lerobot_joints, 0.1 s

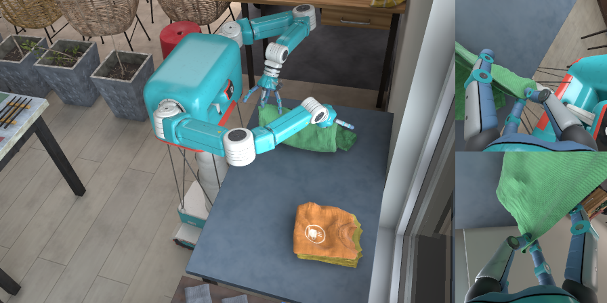R joints 95 37 -81 80 111 -45 -19, 551 40 217, 18 65 -74, 18 72 67, 0, tips 0 -6 125, 75 0 122, 0 4 127, -83 0 119. L joints 84 53 -63 135 -79 59 8, 275 32 217, -12 -55 -83, 3 -83 55, 0, tips 0 -7 119, 76 0 122, 0 -12 126, -76 0 122. Torso joints 412. Base. Camera 791 -1125 1369, -35 57 -74, 91 41 -12
{"right_j1.pos": 95.2, "right_j2.pos": 36.6, "right_j3.pos": -80.5, "right_j4.pos": 80.3, "right_j5.pos": 110.9, "right_j6.pos": -44.7, "right_j7.pos": -18.6, "right_grip.pos": 0, "right_thumb_x.pos": 0.0, "right_thumb_y.pos": -6.3, "right_thumb_z.pos": 125.1, "right_index_x.pos": 75.4, "right_index_y.pos": 0.0, "right_index_z.pos": 121.6, "right_middle_x.pos": 0.0, "right_middle_y.pos": 4.1, "right_middle_z.pos": 127.0, "right_ring_x.pos": -83.0, "right_ring_y.pos": 0.0, "right_ring_z.pos": 118.8, "left_j1.pos": 84.1, "left_j2.pos": 53.5, "left_j3.pos": -62.6, "left_j4.pos": 134.8, "left_j5.pos": -79.2, "left_j6.pos": 59.3, "left_j7.pos": 8.1, "left_grip.pos": 0, "left_thumb_x.pos": 0.0, "left_thumb_y.pos": -6.8, "left_thumb_z.pos": 119.2, "left_index_x.pos": 75.8, "left_index_y.pos": 0.0, "left_index_z.pos": 121.6, "left_middle_x.pos": 0.0, "left_middle_y.pos": -11.6, "left_middle_z.pos": 126.2, "left_ring_x.pos": -75.8, "left_ring_y.pos": 0.0, "left_ring_z.pos": 121.5, "t1.pos": 412.0, "forward.pos": 0.0, "left.pos": 0.0, "turn_left.pos": 0.0}

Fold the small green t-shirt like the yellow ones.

{"right_j1.pos": 92.3, "right_j2.pos": 38.4, "right_j3.pos": -80.4, "right_j4.pos": 81.0, "right_j5.pos": 110.3, "right_j6.pos": -46.8, "right_j7.pos": -22.2, "right_grip.pos": 0, "right_thumb_x.pos": 0.0, "right_thumb_y.pos": 28.5, "right_thumb_z.pos": 93.4, "right_index_x.pos": 75.1, "right_index_y.pos": 0.0, "right_index_z.pos": 121.7, "right_middle_x.pos": 0.0, "right_middle_y.pos": -46.6, "right_middle_z.pos": 73.5, "right_ring_x.pos": -84.6, "right_ring_y.pos": 0.0, "right_ring_z.pos": 117.4, "left_j1.pos": 85.1, "left_j2.pos": 47.3, "left_j3.pos": -67.5, "left_j4.pos": 132.6, "left_j5.pos": -85.6, "left_j6.pos": 58.2, "left_j7.pos": 12.2, "left_grip.pos": 0, "left_thumb_x.pos": 0.0, "left_thumb_y.pos": -29.7, "left_thumb_z.pos": 96.2, "left_index_x.pos": 75.6, "left_index_y.pos": 0.0, "left_index_z.pos": 121.7, "left_middle_x.pos": 0.0, "left_middle_y.pos": 34.0, "left_middle_z.pos": 77.8, "left_ring_x.pos": -75.6, "left_ring_y.pos": 0.0, "left_ring_z.pos": 121.6, "t1.pos": 413.0, "forward.pos": 0.0, "left.pos": 0.0, "turn_left.pos": 0.0}
